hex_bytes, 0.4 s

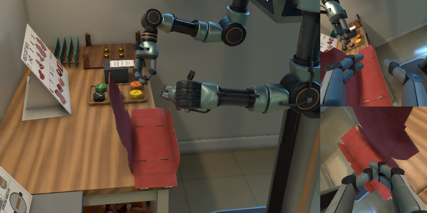R -60 646 1306, -12 83 -54, -84 21 51, 0, tips 0 3 141, 12 -2 143, -12 -3 141. L 62 623 1135, -6 52 85, 91 37 -16, 44, tips 0 31 145, 12 -30 147, -12 -30 147. Base. Camera 834, 0 50 87, 100 0 0

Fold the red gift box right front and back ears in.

8047E27FA800800800FFF8008008008008008008008008008088167EE800800800A5E8008008008008008008008008007A584F7A8
